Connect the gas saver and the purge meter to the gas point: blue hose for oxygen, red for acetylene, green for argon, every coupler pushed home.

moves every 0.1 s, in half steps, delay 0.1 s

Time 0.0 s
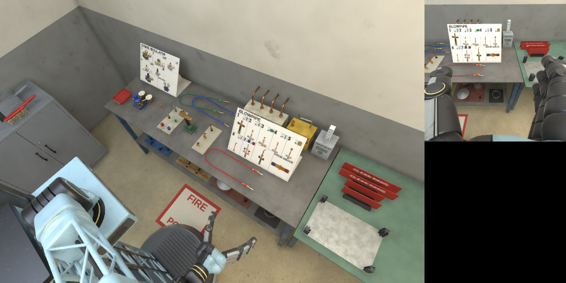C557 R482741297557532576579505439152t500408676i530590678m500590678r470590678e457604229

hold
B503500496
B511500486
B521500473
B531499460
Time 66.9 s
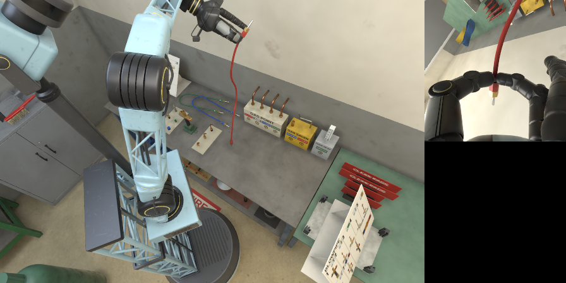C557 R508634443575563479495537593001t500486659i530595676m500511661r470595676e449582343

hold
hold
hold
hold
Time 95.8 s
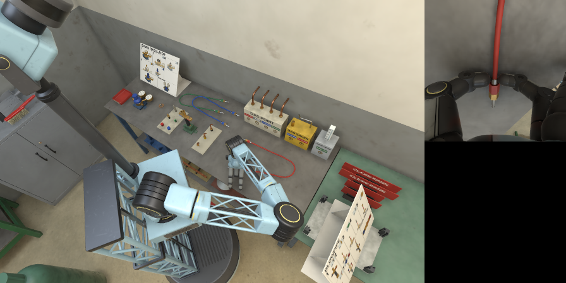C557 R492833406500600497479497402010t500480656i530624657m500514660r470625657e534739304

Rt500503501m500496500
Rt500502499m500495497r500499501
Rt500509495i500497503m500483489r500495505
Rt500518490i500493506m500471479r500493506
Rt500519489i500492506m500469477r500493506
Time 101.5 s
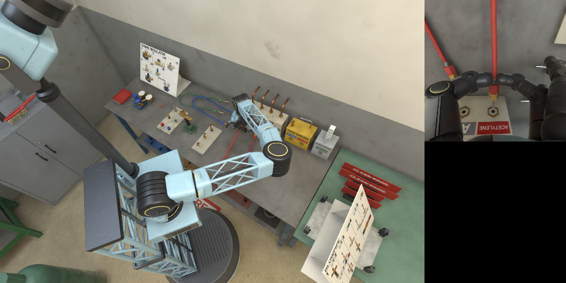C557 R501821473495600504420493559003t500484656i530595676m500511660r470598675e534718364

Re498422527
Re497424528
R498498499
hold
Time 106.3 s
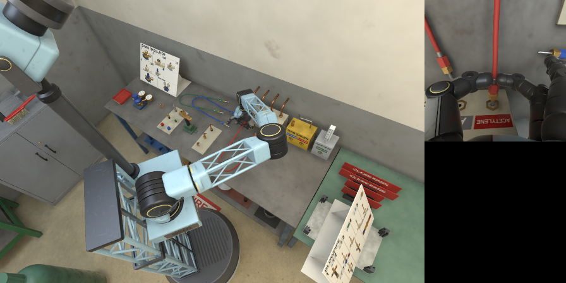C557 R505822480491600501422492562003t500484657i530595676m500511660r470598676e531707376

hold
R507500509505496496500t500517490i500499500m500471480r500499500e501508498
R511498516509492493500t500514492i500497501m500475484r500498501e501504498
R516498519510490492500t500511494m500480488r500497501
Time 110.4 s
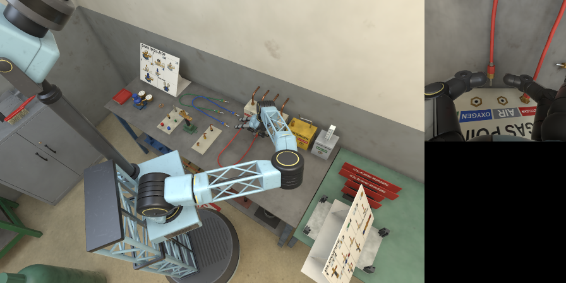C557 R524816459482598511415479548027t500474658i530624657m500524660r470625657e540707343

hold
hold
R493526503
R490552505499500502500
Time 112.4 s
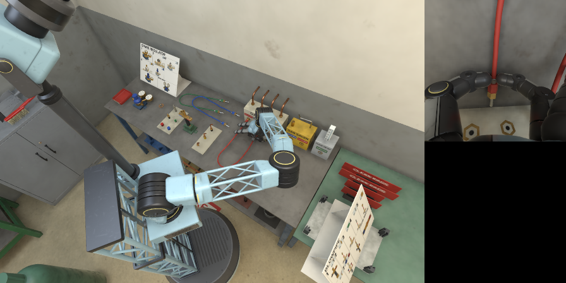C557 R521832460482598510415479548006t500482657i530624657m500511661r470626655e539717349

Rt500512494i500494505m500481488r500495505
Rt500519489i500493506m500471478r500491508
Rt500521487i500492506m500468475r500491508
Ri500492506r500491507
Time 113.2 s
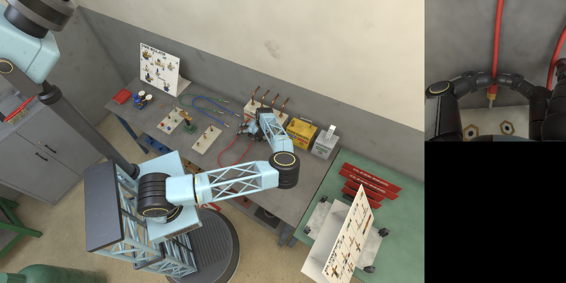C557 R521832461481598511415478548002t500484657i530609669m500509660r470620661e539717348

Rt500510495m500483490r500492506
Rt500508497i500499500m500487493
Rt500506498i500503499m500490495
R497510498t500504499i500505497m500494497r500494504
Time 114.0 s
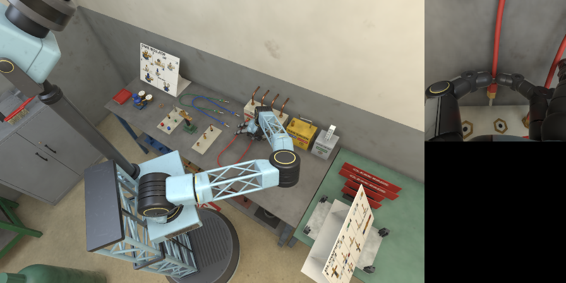C557 R518827461481598508410479539004t500483658i530615665m500510661r470616664e539714349

R468464499499464497500e498482515
R467468501498462496500
R464478502498462499500i500501499r500501499
R463482499498464499500
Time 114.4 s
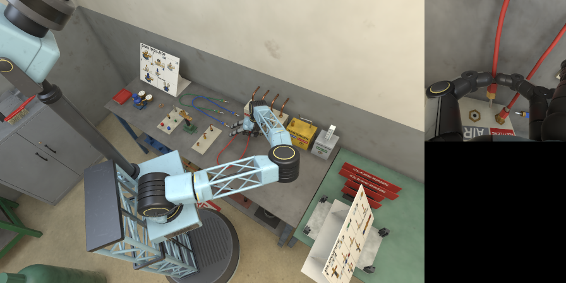C557 R511821461481598502403481513003t500483658i530617664m500510661r470617663e538709353

R464484497498464499500t500505497i500499500m500493496e496492519
R464484497499464497500i500499501m500492495r500499501e496492519
R462488498499462497500e495494520
R463488496499462497500t500506497i500499501m500490495r500498502e495492520
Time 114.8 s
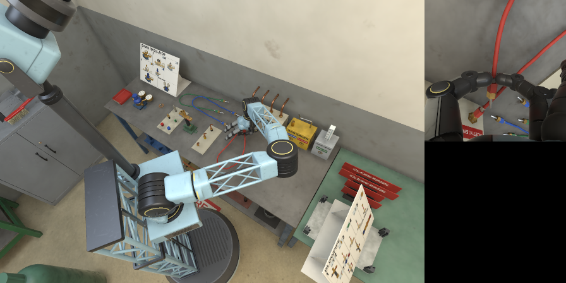C557 R503817460483599497403483485003t500483658i530616664m500510661r470617664e537707357

R462492493500464500500e498492520
R463494492500464500500t500507496i500498502m500489493r500497502e496486519
R462494489498464499500e496488519
R460494485498464499500t500508495i500497502m500487492e496494514
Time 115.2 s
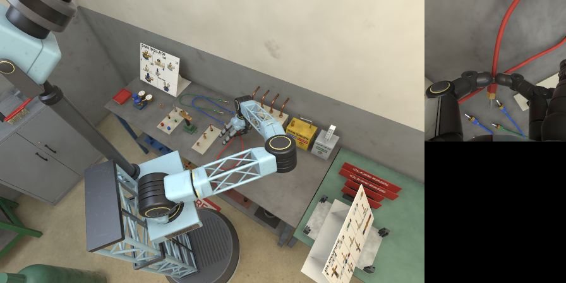C557 R496816459485599493409484462003t500483658i530615665m500509661r470614666e537705360

R464494483501464498500t500509495i500501499r500499501e499494509
R464500478501464498500i500501499m500486491r500499501e499494506
R463502476500462500500i500499501m500485491r500498501e500496504
R464504471500462500500t500510494i500497502m500485490r500498501
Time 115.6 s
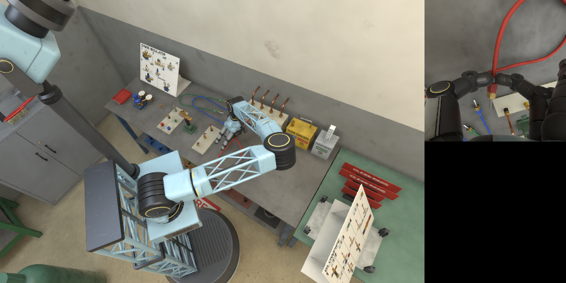C557 R487816454489599490425485436003t500483658i530615665m500509661r470612667e536704362

R462506466500464500500
R463508461500464500500t500511494i500499500m500483489r500499501
R464512455500464500500t500511493i500498501r500498501e503502495
R466516452499464502500t500512493i500497502m500482488e502502492
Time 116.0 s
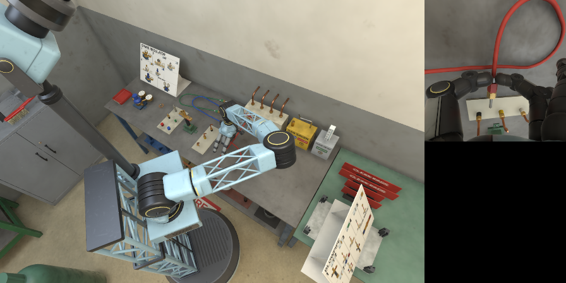C557 R479817446493599488445486417003t500483658i530611667m500509661r470610668e536702362

R469520446499464502500e505506487
R471522443500464500500i500497502m500480487r500499501e505506487
R474524442500464500500t500513492m500480486r500498501e504504489
R477528442499464502500e504506489
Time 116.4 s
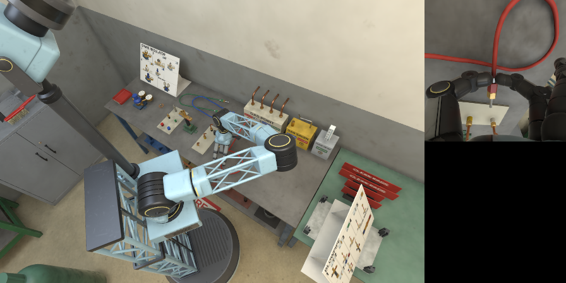C557 R473822435496599487467486407003t500483658i530608669m500509661r470609669e537703360

R481530449499470502500t500514491i500498501m500479485r500498501
R487532455498476499500
R491532469498482499500t500515491i500498501m500477484r500498501
R493530480500488500500
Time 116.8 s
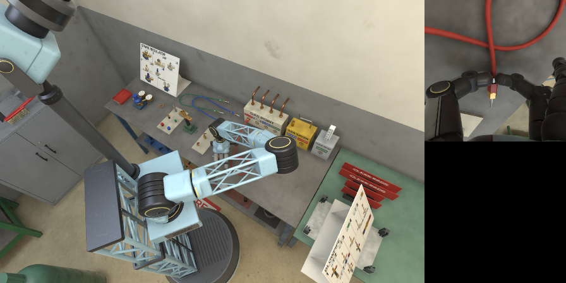C557 R469829424499599486489485402003t500483658i530606671m500509661r470606670e537705359

R497518489t500516490i500498501m500476483r500498502e500518496
Rt500517489i500498501m500475482r500498502e500512496
hold
Rt500518489i500498501m500473481r500497501
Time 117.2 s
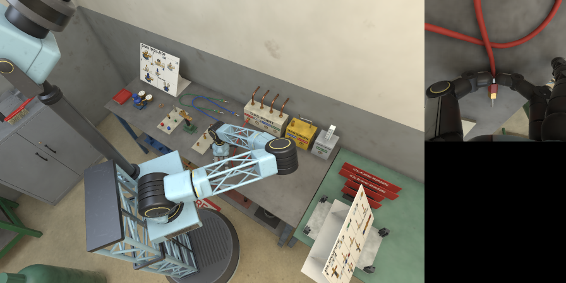C557 R469831423499599486492486401003t500484658i530604671m500510661r470604672e537706358

R499502497
R499484497499498502500i500497502m500472480r500498501
R498462496t500519488m500472479
R494450494500492500500t500520487i500498501m500471477r500499501e502464492
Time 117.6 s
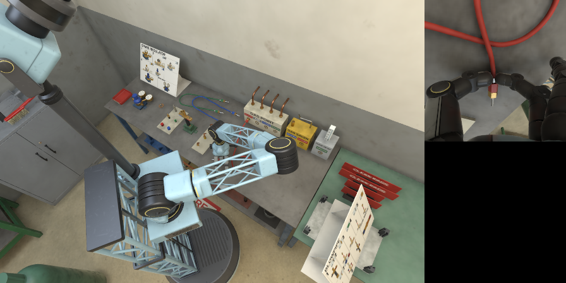C557 R469827423499599485493485401002t500484659i530602673m500509661r470601673e537703358

R492454490500486500500e501466494
R488476488500482500500i500498501m500469476r500498501e500480500
R488500486500480500500t500521486i500498501r500498501e500494504
R488528488499482502500m500468475r500497501e499514509
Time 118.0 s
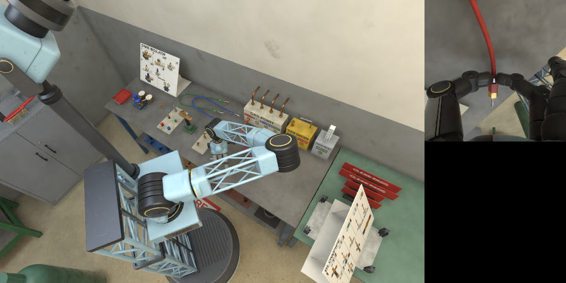C557 R467821421501599486504486401002t500484659i530600674m500510661r470600674e537698357

R492542493500486500500t500522485i500498501m500467474
R496546495500492500500i500498501m500466473r500498501e499534509
R498534499
R499520497t500523484i500498501m500465471r500498501
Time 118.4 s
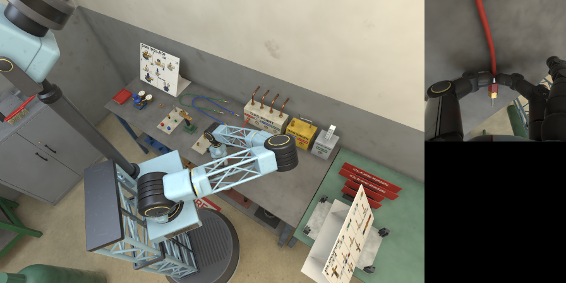C557 R466830419501599486512486402002t500484659i530598675m500510662r470597675e537703359

hold
hold
Ri500498501
Rt500516489i500506497m500475480r500507497
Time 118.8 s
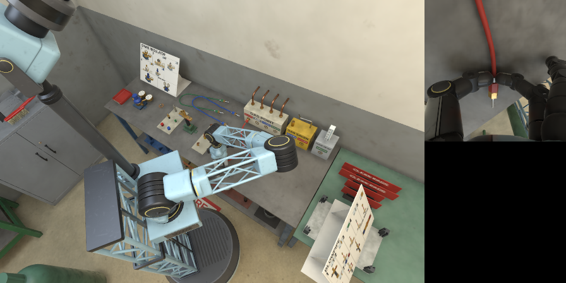C557 R466831419501599486512486402002t500485659i530596676m500510662r470596676e537705360

Rt500501497i500517490m500496493r500517491
Rt500491499m500512498r500522486
Rt500489500i500516489m500514499r500520485
Rt500488501i500513490m500515501
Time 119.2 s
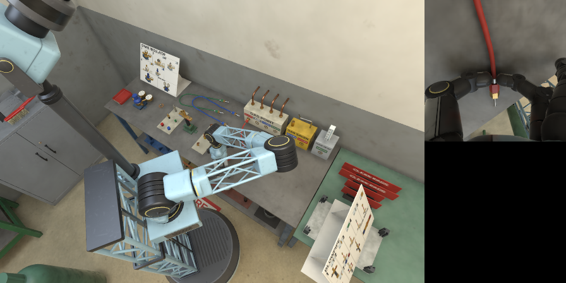C557 R465831419501599486512486402011t500481657i530611667m500515659r470614665e537705360

Rt500494500i500510492m500506501r500507494
Rt500498500i500507495
Rt500501500r500502499
hold
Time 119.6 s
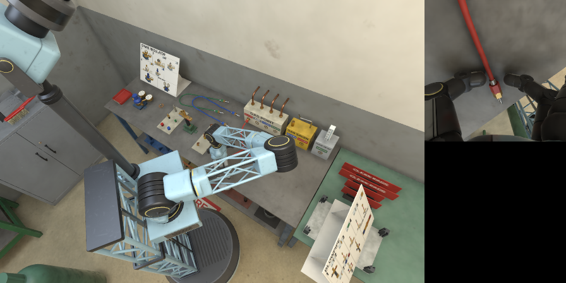C557 R465831419501599486512486402028t500473658i530624657m500524660r470624657e537705360

Re488454532
Re484426546
Re479434546
Re481444540
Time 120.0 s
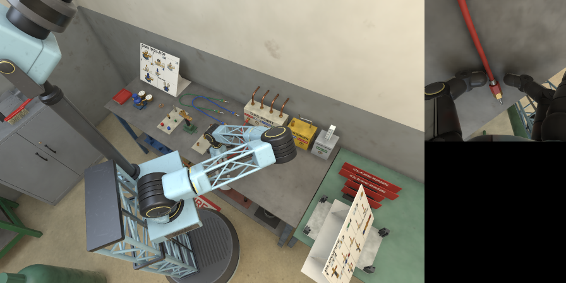C557 R465831419502599486512486402026t500474658i530625657m500524660r470625657e535697365

Re480446537
Re476446539
Re474450540
Re472450539
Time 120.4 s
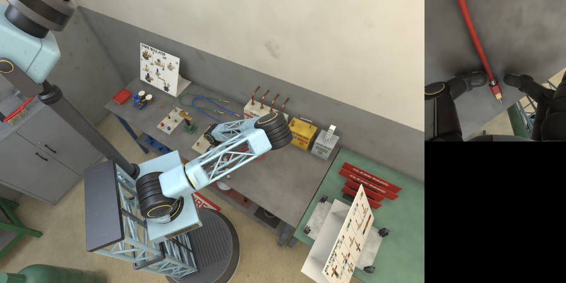C557 R465831419502599486512486402027t500474658i530624657m500524660r470625657e529683376

Re469452540
Re471456536
Re468458537
Re465458539
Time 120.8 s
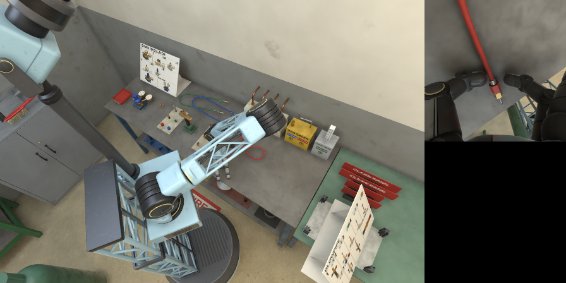C557 R466831419502599486512486402027t500474658i530624657m500524660r470625657e522673384

Re463460538
Re464462537
R500500500e460464539
Re461466537
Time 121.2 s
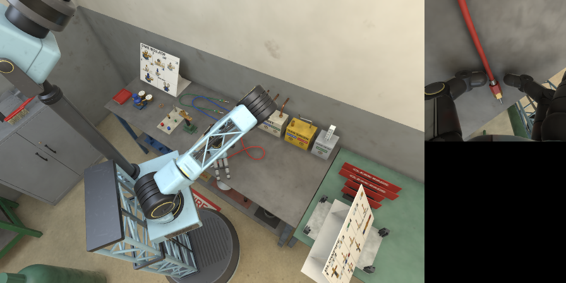C557 R466831419502599486512486402027t500474658i530624657m500524660r470625657e516667390

Re460468536
Re458468535
Re459470534
Re456472534
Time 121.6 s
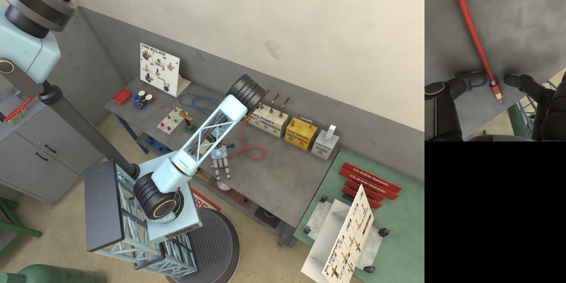C557 R465831419501599486512486402026t500474658i530624657m500524660r470625657e508660398

Re456474534
Re454476533
Re454478533
Re455480532
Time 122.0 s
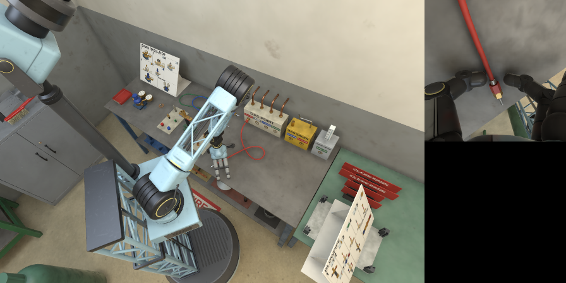C557 R466831419501599486512486402026t500474658i530624657m500524660r470625657e498654405

Re454482531
R500498500e456482527
R500476500503502499500e468466507
R497450501507506500500e482446480
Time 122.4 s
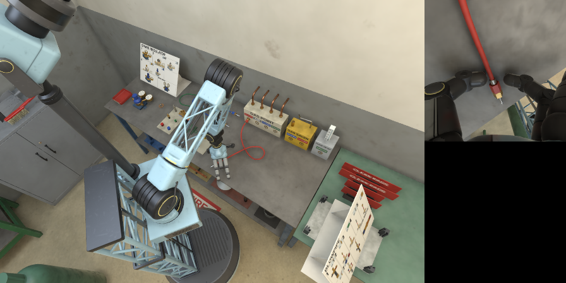C557 R465831419501599486512486402026t500474658i530624657m500524660r470625657e488650412

R496432502511514502500e485430463
R495426504511524502500e483424455
R496430507512530500500e480428455
R494438506510530499500e479440462
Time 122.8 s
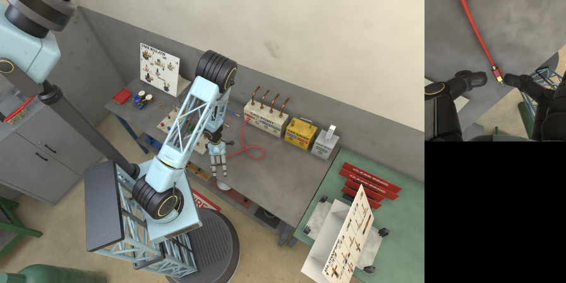C557 R465814421500600495496495400026t500474658i530624657m500524660r470625657e482632403

R494450506507528500500e480452472
R496462507506528501500e479462480
R498478503504544500500e476476493
R499492502503568499500
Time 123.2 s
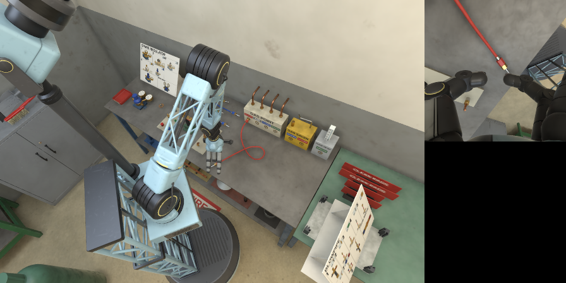C557 R464806422500600500470500405026t500474658i530624657m500524660r470625657e477623399

R499500502500582500500
R500500500500588500500
R501500498500590500500
R498500499500594500500
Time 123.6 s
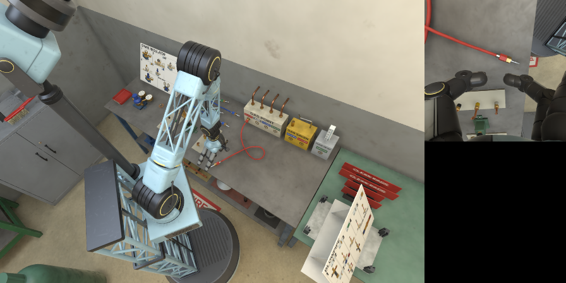C557 R464806422500600500423500436026t500474658i530624657m500524660r470625657e472622402

R500502500500600500500
R500500500500602500500
R498500499500602500500
R499500497500602500500
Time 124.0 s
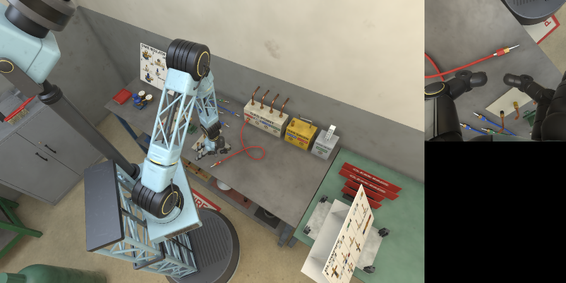C557 R464806423500600501400500506026t500474658i530624657m500524660r470625657e463621406

R498500499500602500500
R500500500500600500500
R500500500500600500500
R501500498500602500500
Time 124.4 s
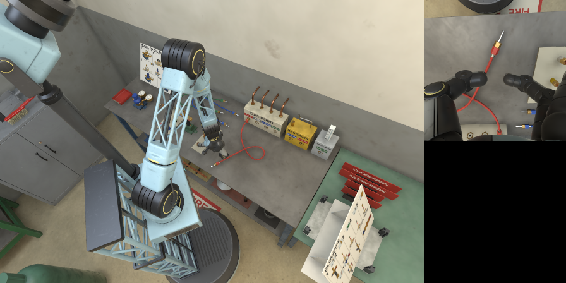C557 R464806423500600501433500574026t500474658i530624657m500524660r470625657e459621408

R498498499499602502500
R498498499499600502500
R500500500500600500500
R500500500500602500500
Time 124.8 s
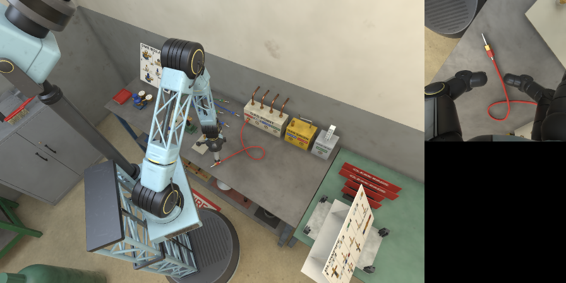C557 R464806422500600500504500600026t500474658i530624657m500524660r470625657e458621409

R498500499500602500500
R500500500500600500500
R498500499500600500500
R500500500500602500500
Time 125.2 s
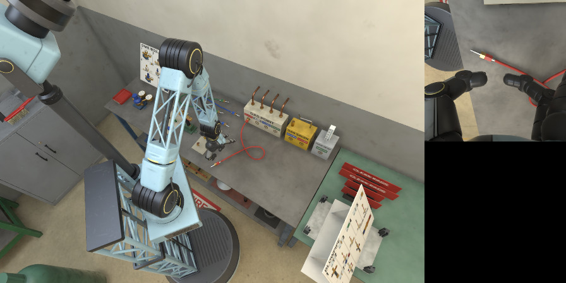C557 R464806422500600500579500561026t500474658i530624657m500524660r470625657e456621410

R500500500500602500500
R500500500500600500500
R499500502500600500500
R499500502500602500500
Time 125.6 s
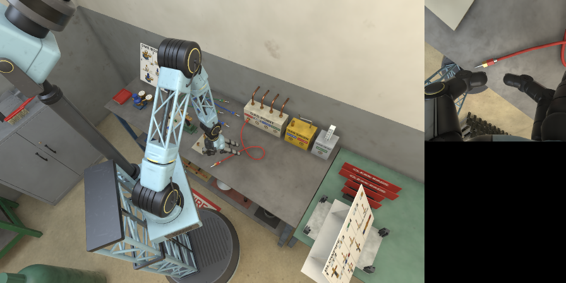C557 R464806422500600500599500488026t500474658i530624657m500524660r470625657e455621410

R500500500500602500500
R500498500500600500500
R500502500500592500500
R500518500500564500500
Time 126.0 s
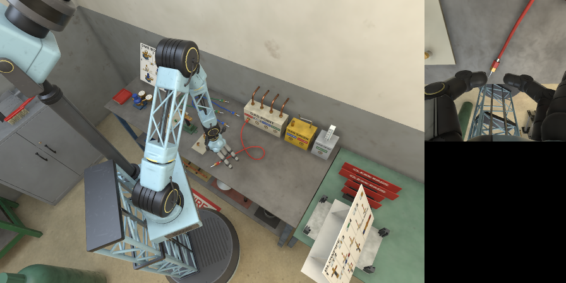C557 R464806423500600500570500429026t500474658i530624657m500524660r470625657e454621411

R500532500500536500500
R500536500500522500500
R498534499500518500500
R501528498500514500500
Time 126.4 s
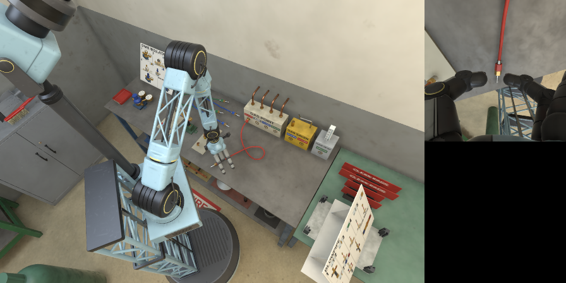C557 R464813422500600500545500411026t500474658i530624657m500524660r470625657e461628414

R501522498500512500500
R500510500
hold
R500500500
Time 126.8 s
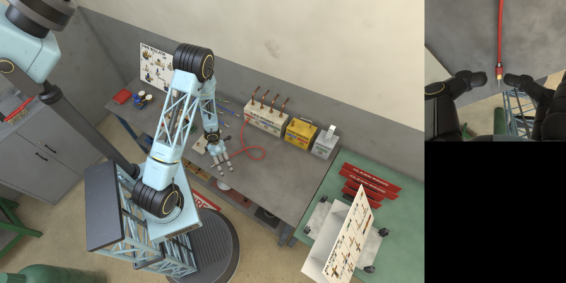C557 R464816422500600499540500408026t500474658i530624657m500524660r470625657e465631414

hold
hold
R501504498
R504524493501496498500
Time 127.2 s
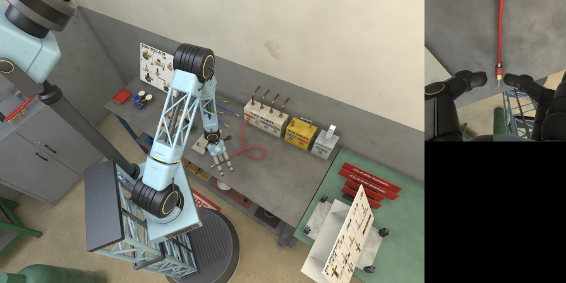C557 R464817422500600500540500408026t500474658i530624657m500524660r470625657e466631414

R509548489503492499500
R509560489503492499500
R505558491503494499500
R500548496
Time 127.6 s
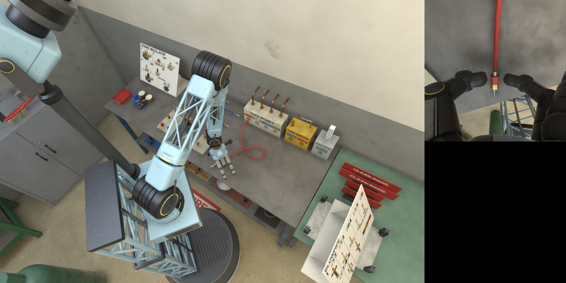C557 R465827420501600501545500411026t500474658i530624657m500524660r470625657e479641413

R501538498
R503520499500500500500
R500506500
Rt500502501m500498501
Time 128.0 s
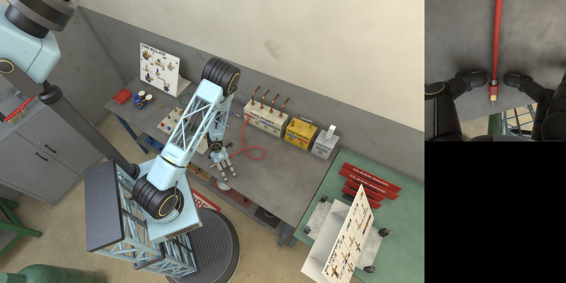C557 R465833420501600501546500411025t500475657i530624657m500523659r470625657e486649413

Rt500503501m500496501
Rt500504501
Rm500496501
Rt500503501m500496501
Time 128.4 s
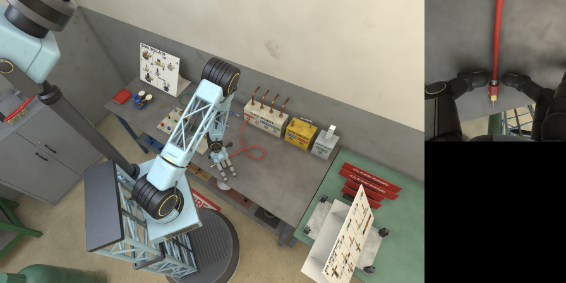C557 R465833420501600501546501411019t500477657i530624657m500520659r470625657e486649413

Rt500503501m500496501
Rm500496501
Rt500503501m500496501
Rt500503501m500496501
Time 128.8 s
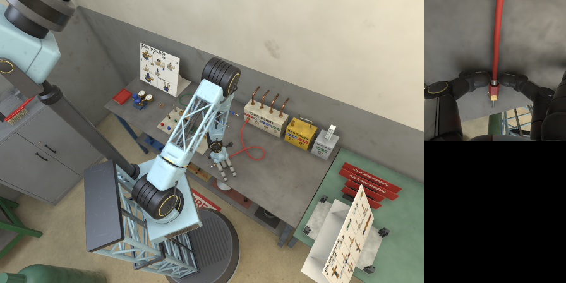C557 R465833420501600501546501411012t500480657i530624657m500515659r470625657e486649413

Rt500504501m500496501
Rt500502499m500495498r500499501
Rt500510494i500497503m500483490r500496503
Rt500518489i500493506m500472480r500493506
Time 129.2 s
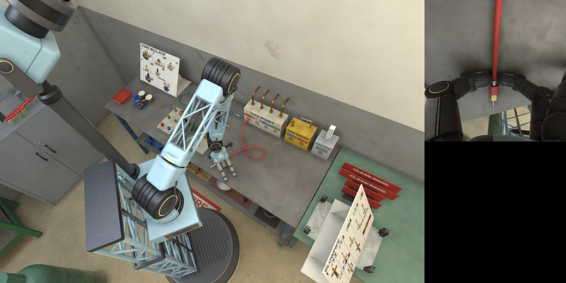C557 R465833420501600501545501411007t500482657i530624657m500512659r470624657e486649413

Rt500520488i500491508m500470478r500493506
Rm500470479r500492506
Ri500490508r500492506
Ri500489509r500492506
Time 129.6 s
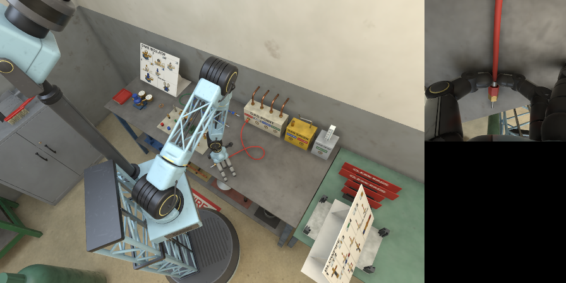C557 R466833420502600499545499411004t500484656i530619662m500511658r470620661e483649415

Rt500519488i500489508r500492506
hold
R501500498503494502500
R505494491505486503500t500520488i500492506m500469478r500492506
